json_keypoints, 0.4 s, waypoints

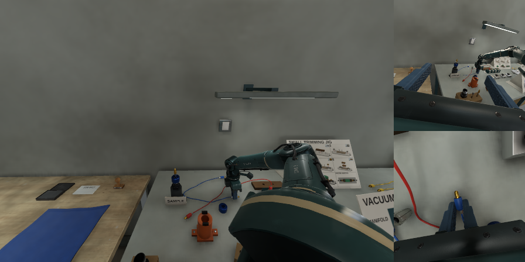R 291 -650 24, -10 -9 -99, -68 73 0, 15. L 383 111 400, 28 -96 -7, -96 -28 -3, 110. Base. Head -51 18. Camera 88 -72 592, 60 -74 -32, -78 -63 0
{"right": {"points": [302.9, -638.4, 143.0, 303.2, -662.3, 24.1, 279.6, -636.9, 24.0]}, "left": {"points": [349.3, 225.9, 408.0, 320.1, 93.0, 397.7, 445.0, 128.9, 401.5]}, "base": [0.0, 0.0, 0.000], "head": [-0.888, 0.321]}

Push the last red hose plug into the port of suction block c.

{"right": {"points": [303.8, -637.9, 139.0, 309.2, -666.9, 20.2, 275.9, -631.3, 20.0]}, "left": {"points": [349.4, 225.9, 407.1, 320.2, 93.0, 396.8, 445.1, 128.8, 400.6]}, "base": [-0.2, 0.0, 0.000]}
